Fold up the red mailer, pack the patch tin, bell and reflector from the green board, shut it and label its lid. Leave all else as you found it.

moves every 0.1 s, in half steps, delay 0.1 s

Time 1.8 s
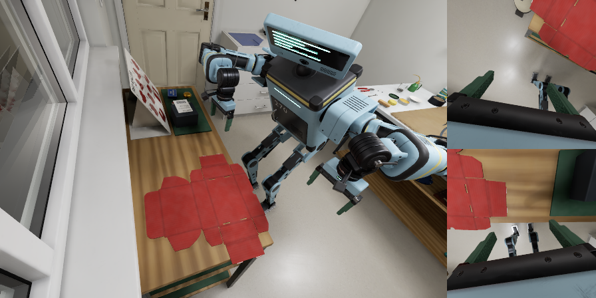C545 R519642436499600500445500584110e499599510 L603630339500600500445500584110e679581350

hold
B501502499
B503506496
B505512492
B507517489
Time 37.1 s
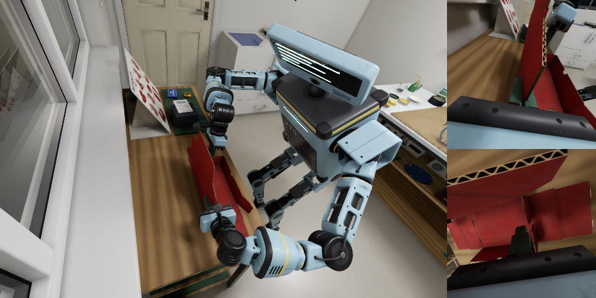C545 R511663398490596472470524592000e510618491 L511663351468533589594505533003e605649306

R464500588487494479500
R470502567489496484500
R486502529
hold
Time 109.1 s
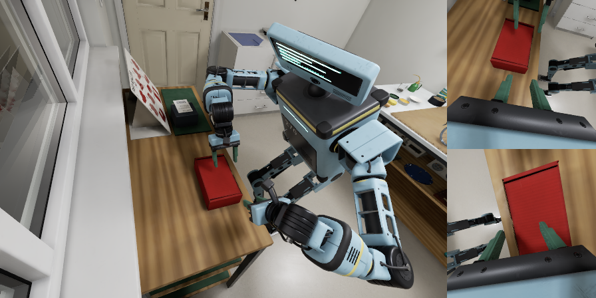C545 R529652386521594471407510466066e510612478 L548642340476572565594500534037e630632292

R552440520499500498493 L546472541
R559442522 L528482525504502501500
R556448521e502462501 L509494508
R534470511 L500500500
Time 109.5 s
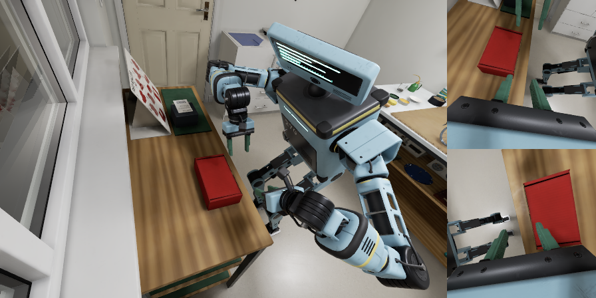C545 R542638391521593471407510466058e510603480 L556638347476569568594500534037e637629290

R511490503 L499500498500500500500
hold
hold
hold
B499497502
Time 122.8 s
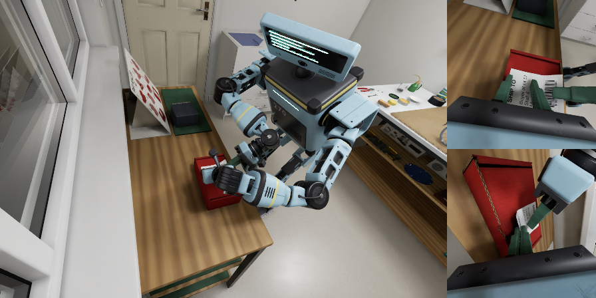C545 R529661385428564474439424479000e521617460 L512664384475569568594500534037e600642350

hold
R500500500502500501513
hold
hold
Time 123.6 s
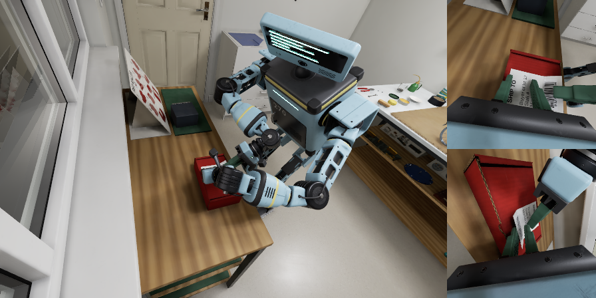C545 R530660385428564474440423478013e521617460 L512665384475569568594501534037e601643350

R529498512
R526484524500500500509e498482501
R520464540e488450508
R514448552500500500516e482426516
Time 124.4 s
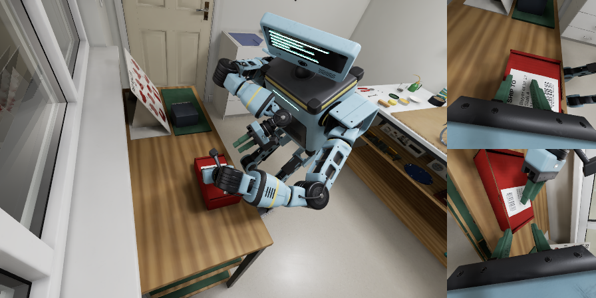C545 R539643404428564473440423479040e518592464 L512665384474568568594502534037e601643350

R502480520e501468510
Re502490501
hold
hold
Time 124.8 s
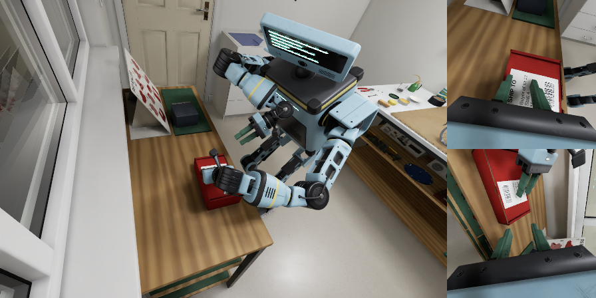C545 R539641407428564474440423478040e518588466 L512665384474568568594502534037e601643350

R499500498 L504516499
hold
R499500496
hold
hold
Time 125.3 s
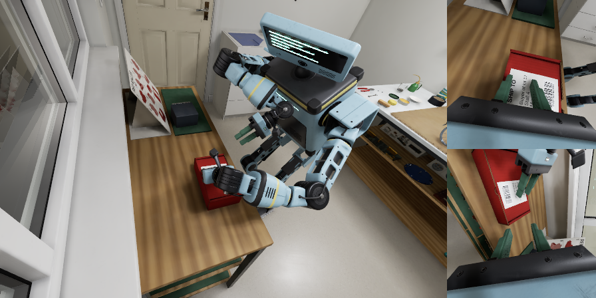C545 R539641407428564474440423478040e518588466 L512665384474568568594502534037e601643350

hold
L506500500
L516486504498500494503
L528486508
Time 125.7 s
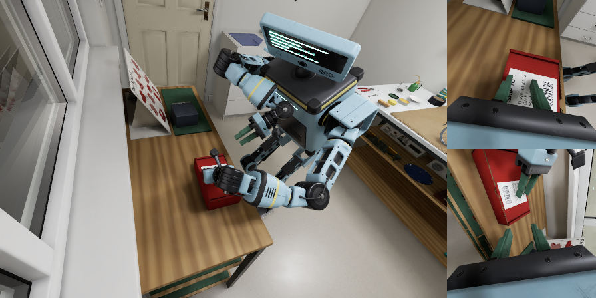C545 R539641407428564474440423478040e518588466 L513664384475569568594501534037e601643350

L535496512
R500500500 L528516508
L511526503
L502520501
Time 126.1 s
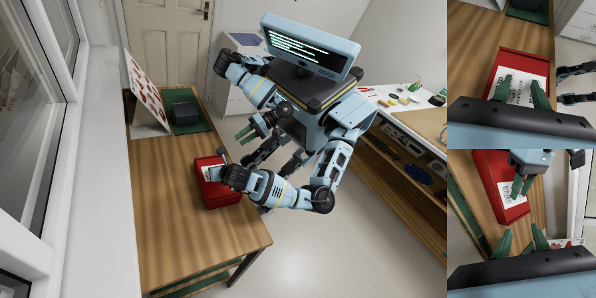C545 R539641407428564474440423478040e518588466 L519665386476569568594500534040e606645347

L502512499499500498495e505498496
L508500500
L516488504499500496481
L527486513
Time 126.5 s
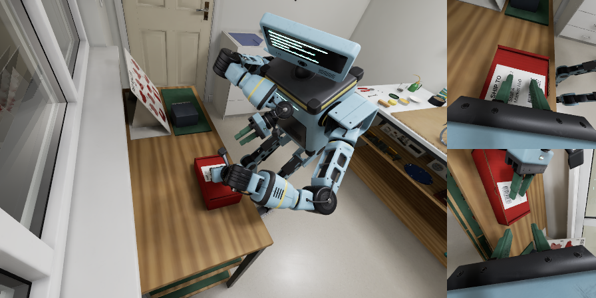C545 R539641407428564474440423478040e518588466 L520664387475569568594500534029e608645346

L538496514
L528514508
L511524503
L502518501
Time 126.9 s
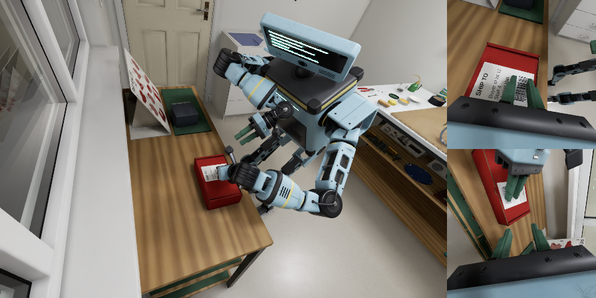C545 R539641407428564474440423478040e518588466 L526665389475569568594500534021e613646345

hold
hold
L500512500499500498500
L502508499
L502490493
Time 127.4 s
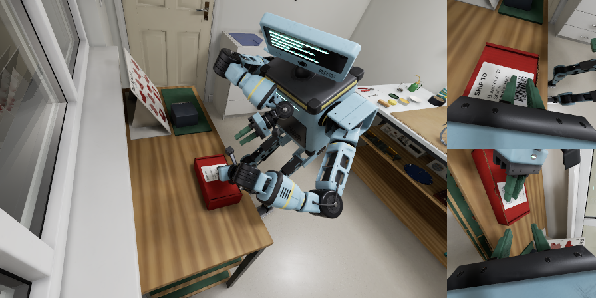C545 R539641407428564474440423478040e518588466 L526665389475569568594501534021e614647345

L506466484499500498506
L511450466
L517450447500500500511
L524454432
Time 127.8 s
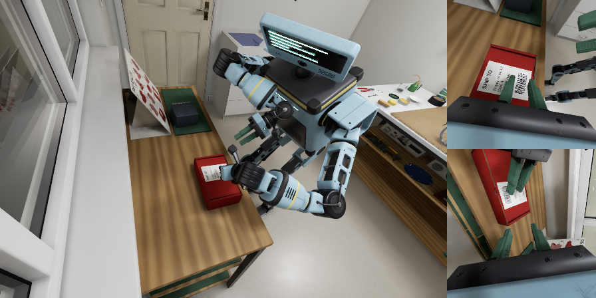C545 R539641407428564474440423478040e518588466 L528656382475569568594500534038e615642342

L527460423500500500511
L528462419e521468479
L528464419500502500511e517464480
L528462419
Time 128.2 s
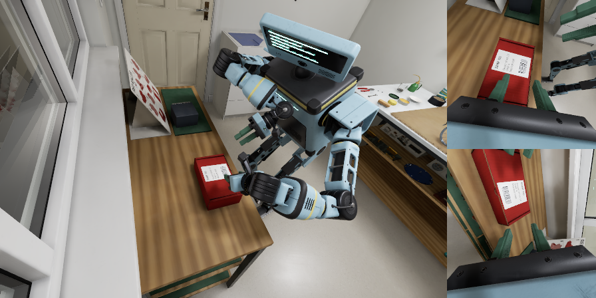C545 R539641407428564474440423478040e518588466 L534648366475569568594500534056e619637338

L526466427
L516480456
L504494486
hold
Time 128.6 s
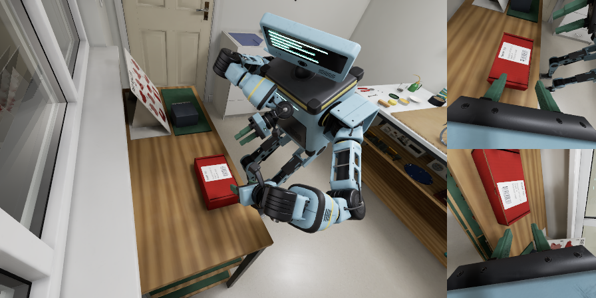C545 R539641407428564474440423478040e518588466 L538643353476569568594500533060e621631336

hold
hold
hold
hold
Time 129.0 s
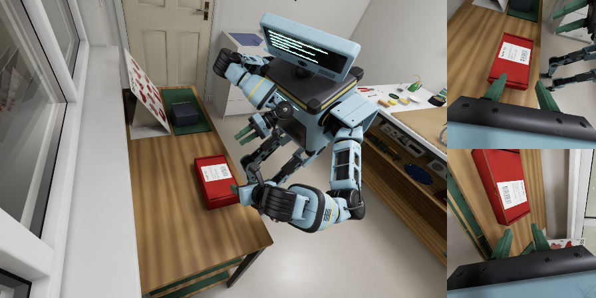C545 R539641407428564474440423478040e518588466 L538643353476569568594500533060e621631336

hold
hold
hold
hold
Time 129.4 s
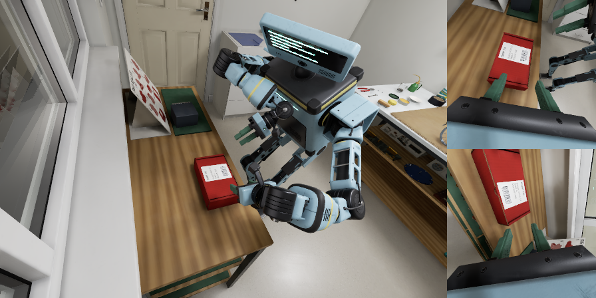C545 R539641407428564474440423478040e518588466 L538643354476569568594500533060e621631336

done
